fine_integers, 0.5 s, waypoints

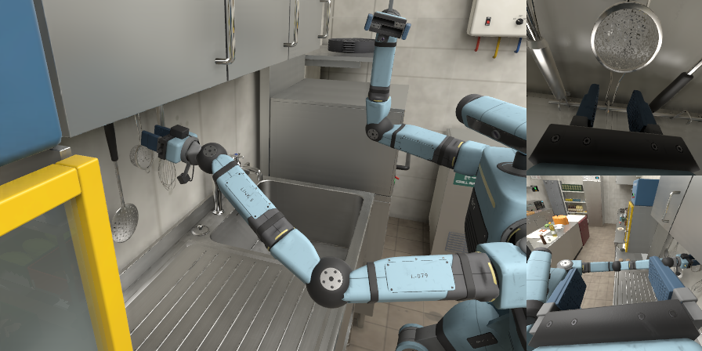R 440 -144 706, -6 100 -7, 97 7 22, 94. L 951 280 452, 98 1 22, -1 100 0, 44. Camera 355 1044 747, 33 -86 -40, -93 -36 0
43992,-14443,70595,-10948,-14464,-12887,9400,95064,28018,45237,-67,13490,74,4382

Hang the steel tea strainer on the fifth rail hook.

43966,-14445,70601,-10950,-14465,-12890,9400,86989,28042,44412,-93,14688,69,8680
